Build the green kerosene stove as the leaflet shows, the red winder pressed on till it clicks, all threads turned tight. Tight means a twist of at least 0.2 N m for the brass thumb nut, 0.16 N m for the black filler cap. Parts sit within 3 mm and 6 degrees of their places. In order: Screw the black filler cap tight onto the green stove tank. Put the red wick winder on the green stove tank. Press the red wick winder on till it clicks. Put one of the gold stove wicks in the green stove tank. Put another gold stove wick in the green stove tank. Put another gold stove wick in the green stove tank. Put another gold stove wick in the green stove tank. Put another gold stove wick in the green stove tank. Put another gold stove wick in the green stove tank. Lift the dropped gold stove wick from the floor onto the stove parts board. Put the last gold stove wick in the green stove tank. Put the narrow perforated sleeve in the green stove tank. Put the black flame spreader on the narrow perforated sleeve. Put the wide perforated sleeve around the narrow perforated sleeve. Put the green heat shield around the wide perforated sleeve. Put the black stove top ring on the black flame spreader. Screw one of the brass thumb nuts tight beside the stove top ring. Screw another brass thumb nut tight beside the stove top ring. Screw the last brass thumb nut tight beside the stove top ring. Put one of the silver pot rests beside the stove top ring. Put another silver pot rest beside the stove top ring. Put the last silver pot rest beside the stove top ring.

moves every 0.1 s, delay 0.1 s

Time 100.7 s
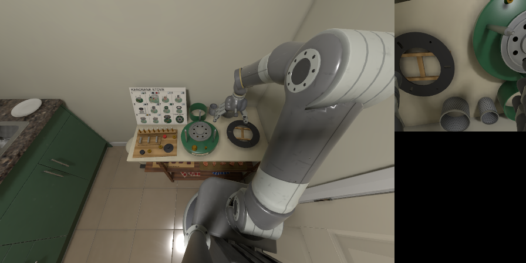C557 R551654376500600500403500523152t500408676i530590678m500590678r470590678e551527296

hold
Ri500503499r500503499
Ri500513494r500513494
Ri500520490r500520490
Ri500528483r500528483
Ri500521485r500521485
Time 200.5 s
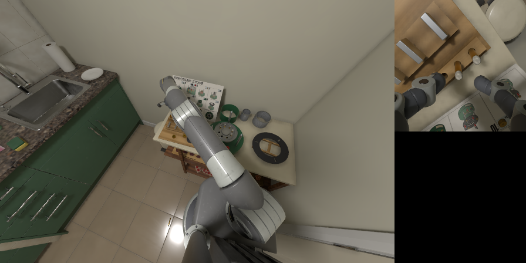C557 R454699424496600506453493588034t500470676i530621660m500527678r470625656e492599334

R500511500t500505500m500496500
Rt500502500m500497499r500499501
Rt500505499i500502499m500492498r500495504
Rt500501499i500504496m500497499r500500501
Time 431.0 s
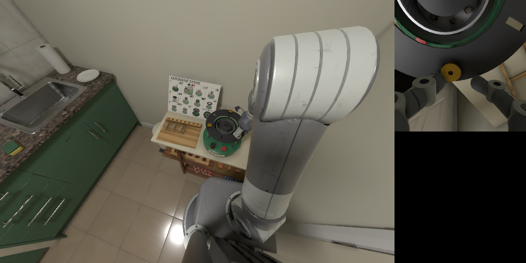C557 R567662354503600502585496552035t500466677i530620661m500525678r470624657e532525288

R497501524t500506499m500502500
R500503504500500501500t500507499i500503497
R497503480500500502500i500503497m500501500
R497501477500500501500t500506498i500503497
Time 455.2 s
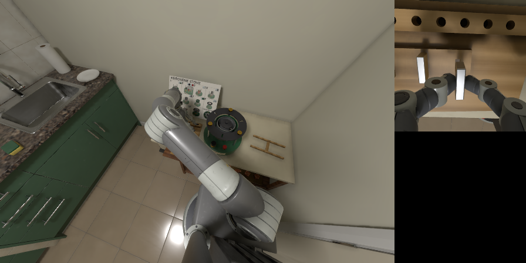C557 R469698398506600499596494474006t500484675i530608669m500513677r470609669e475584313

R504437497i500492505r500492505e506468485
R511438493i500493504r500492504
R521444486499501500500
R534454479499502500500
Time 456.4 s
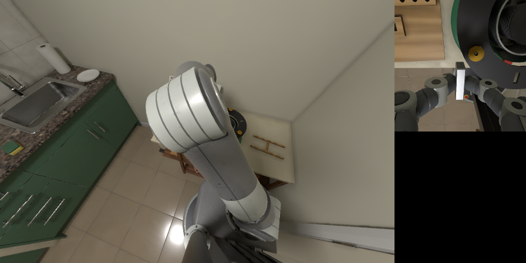C557 R515650369506600498594494466006t500484675i530599675m500513677r470594676e498536285

R550488467499502499500
R542500473499502499500
R531513480499502499500
R518522489
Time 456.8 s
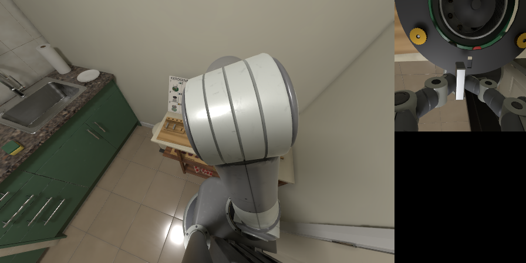C557 R534648356505600498593494463006t500484675i530599675m500513677r470594676e510527276

R508524496
R504515499
R501505500
R500500499
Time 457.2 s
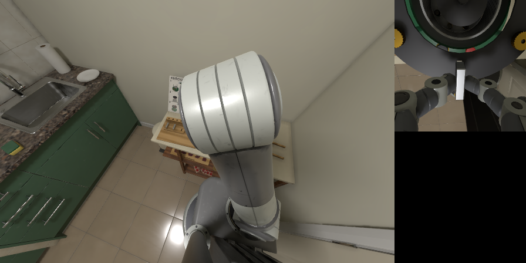C557 R538656354506600497592493463006t500484675i530599675m500513677r470594676e510528280

hold
hold
hold
R501500501499500500500
R501500502498500500500
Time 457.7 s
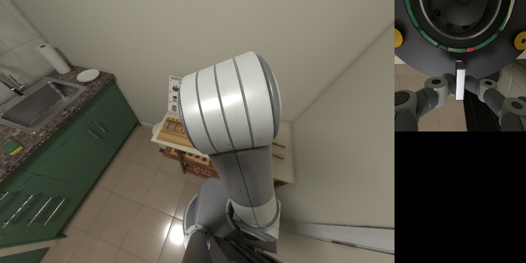C557 R538656354506600497592493463006t500484675i530599675m500513677r470594676e510528280

R501502503497501500500
R501504502
R501507501499500500500
R500510500
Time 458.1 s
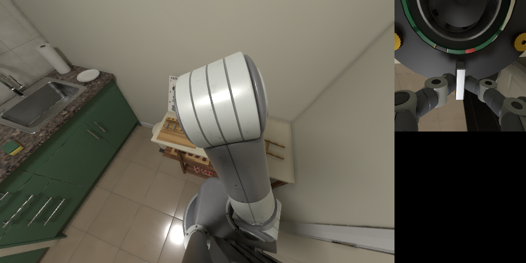C557 R538657355506600494592492462006t500484675i530599675m500513677r470594676e508530283

R500512500
R500512500
R500507500
hold
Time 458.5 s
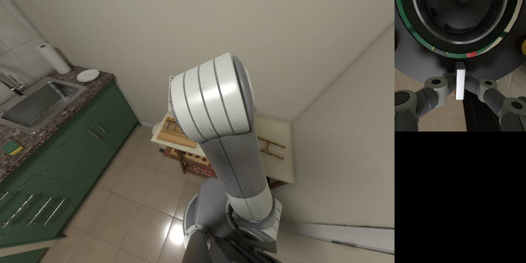C557 R538662355506600493592491462006t500484675i530599675m500513677r470594676e506532287

hold
Rt500510496i500499500m500484493
R500499500t500503499m500494498
Rt500499500i500501500m500501500
R500499500t500498500i500501500m500502500
Rt500497500m500503500
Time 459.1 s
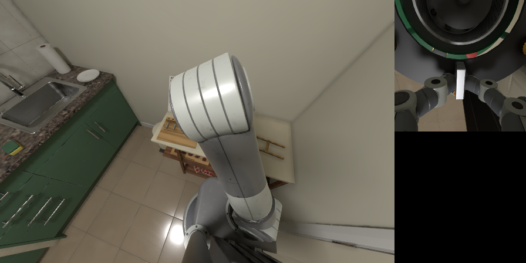C557 R538662355506600494592492462008t500483676i530598675m500515678r470594676e506532287

R500498500t500496500m500503500
R500489500t500488500i500512492m500512500r500513493
R499481500t500487500i500519488m500513500r500517491
R493485504t500489500i500520487m500511500r500522488
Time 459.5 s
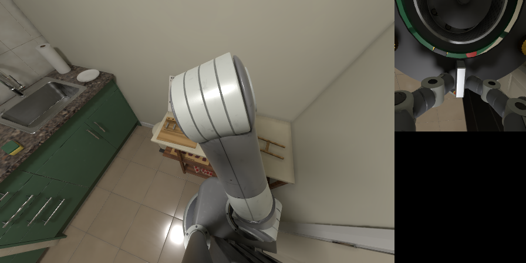C557 R538660355506600494592492462018t500478676i530601674m500520678r470596675e507531285

R483495509500499500500i500514490r500514491
R466502519i500507494r500512491
R452505527500498500500i500505496
R445507531501497500500r500503497
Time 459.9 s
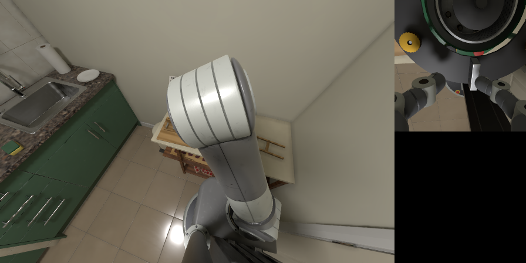C557 R530656359507600494593492463040t500468676i530621660m500530678r470617664e504532284

R444507532501497500500r500505496
R444507532501498501500i500502498
R443507532502498501500r500509492
R443507533502497501500r500505496
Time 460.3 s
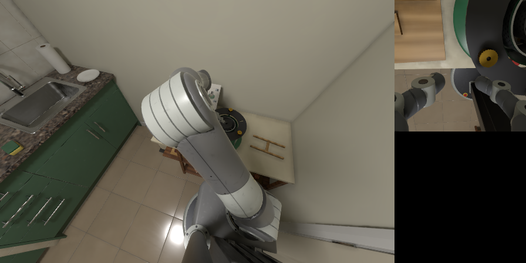C557 R502660375507600495594491467040t500467676i530623659m500531678r470621661e489546293

R443507532501497501500r500503497e478531517
R444507532501498501500e479533518
R444509533502497501500
R446516532502497502500
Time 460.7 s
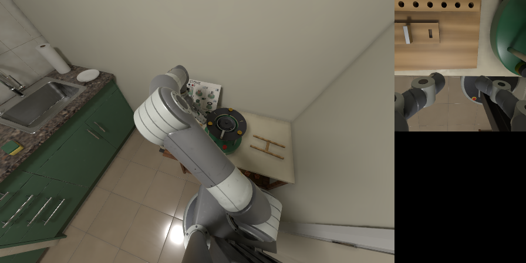C557 R480662387508600496595491470040t500467676i530623659m500531678r470624657e482556299

R450525529502498502500
R461540523
R472553517501499501500
R486560510
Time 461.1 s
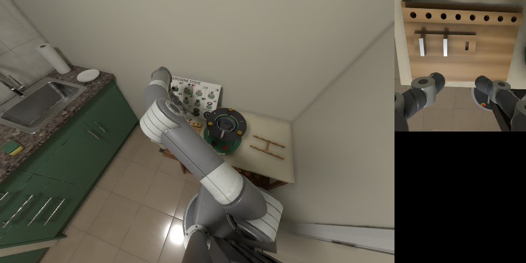C557 R459674399507600497596492473040t500467676i530623659m500531678r470625657e476575310

R496560504
R500549501
R502534501502500501500
R502517501
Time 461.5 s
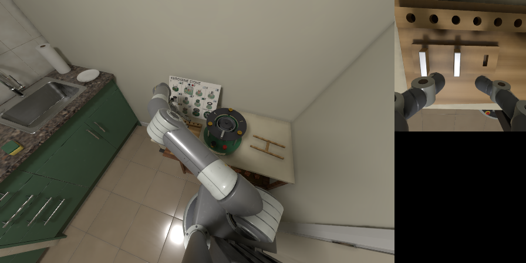C557 R455699401507600497596492474040t500467676i530623659m500531678r470625657e474591316

hold
hold
hold
hold
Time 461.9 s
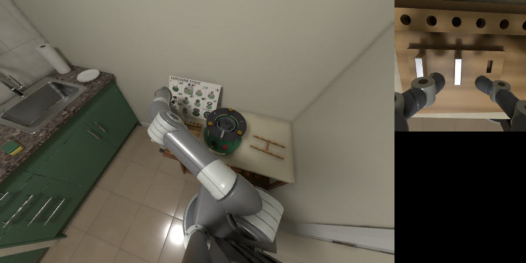C557 R455703402507600498596493474040t500467676i530623659m500531678r470625657e474593316

hold
R500508500t500505500i500502498m500495500
R500515500
R501518501m500495500
R500515501t500505500m500495500
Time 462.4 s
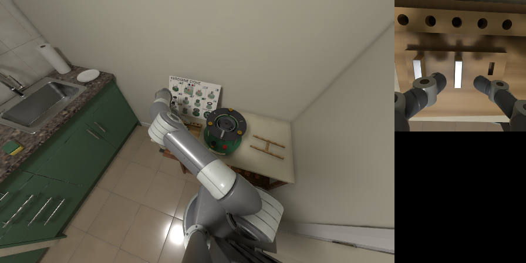C557 R455707402507600498596493474034t500470676i530622659m500527678r470625657e474595317

R500511500t500505500m500495500
R500507500m500495500
Rt500505500m500495500
R501501500t500505500m500495500
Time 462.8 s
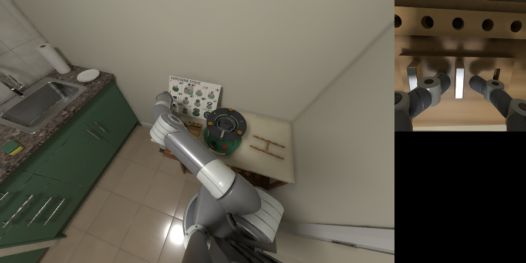C557 R455712402507600498596493474023t500475676i530622659m500522678r470625657e474599318

Rm500495500
Rt500505500m500495500
Rt500504500m500495500
Rt500504500m500495500
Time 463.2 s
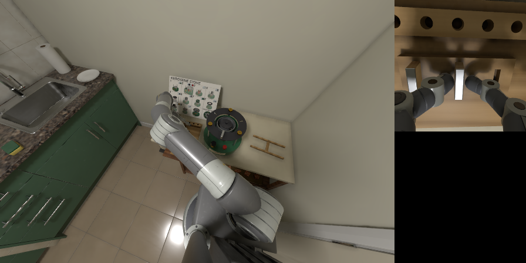C557 R455712402507600498596493474013t500480676i530622659m500516678r470625657e474599318

Rt500499500m500499500
Rt500505498i500501499m500492496r500498502
Rt500510496i500498502m500484493r500493506
Rt500515494i500494505m500479490r500493506
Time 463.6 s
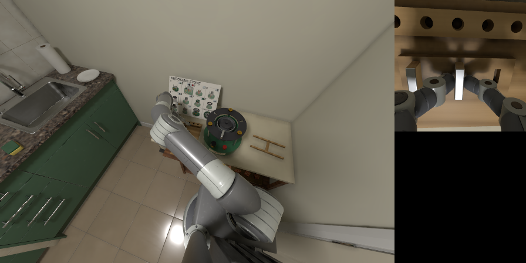C557 R455712402507600498596493474008t500482676i530621660m500513678r470624658e474599318

Rt500514494i500492507r500492506
Ri500492506r500492506
R500497500i500493505r500492506
R500487500i500494504r500492505e498494496
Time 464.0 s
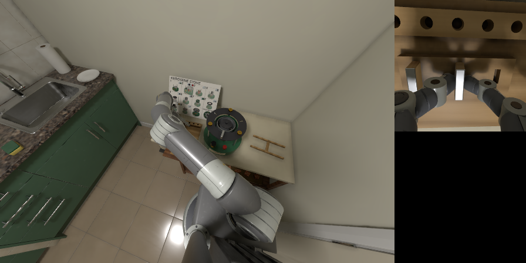C557 R455712402507600498596493474006t500483675i530612667m500512677r470614665e474599318

R500473500i500494504r500492505
R500456499r500492505
R501442499i500497502r500492505
R502435500i500498501r500492504
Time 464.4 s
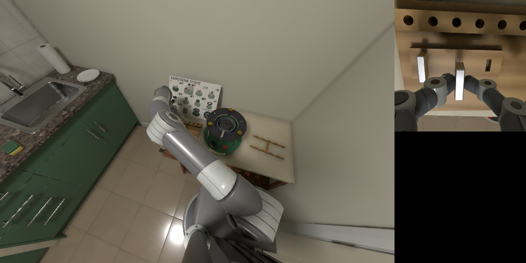C557 R455694402506600499596494474006t500483675i530606672m500512677r470603673e474588314

R507435499499501500500
R519439497499505500500
R533445494500509500500i500498501r500496501
R547459492500513500500e511466486
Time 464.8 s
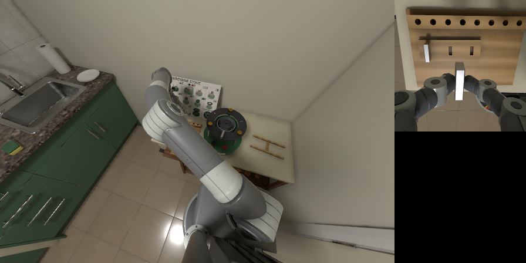C557 R461670401506600499595494469006t500483675i530604672m500512677r470597675e477575310

R558472490499517500500i500497501r500498501
R564482490499518500500
R566486490499518500500i500497501
R566488489499519499500i500496502
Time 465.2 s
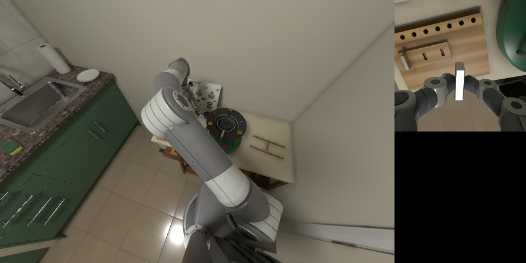C557 R486659397504600498584495446006t500483675i530601674m500512677r470595676e483560305

R566489489499519499500i500495502
R565489489499518499500
R566488489500518499500e515489502
R565488489500518499500e515491504
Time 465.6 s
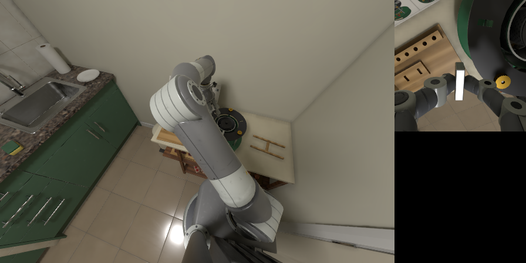C557 R515654392503600496566495425006t500483675i530595676m500512677r470595676e491552304

R565488489499518499500e517492507
R565488489499518500500e519494510
R565489489499519500500e520495512
R565489489499519499500e521497514
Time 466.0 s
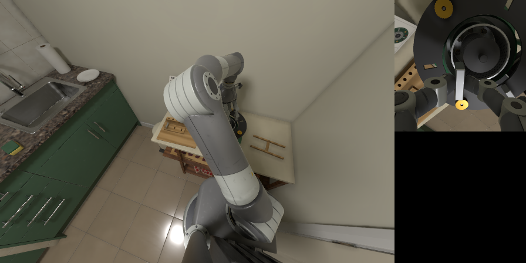C557 R543648387502600495542495410006t500483675i530595676m500512677r470595676e498548306

R563491490499517499500e521500515
R553502491500514499500
R540514493500511499500
R523523496499507499500
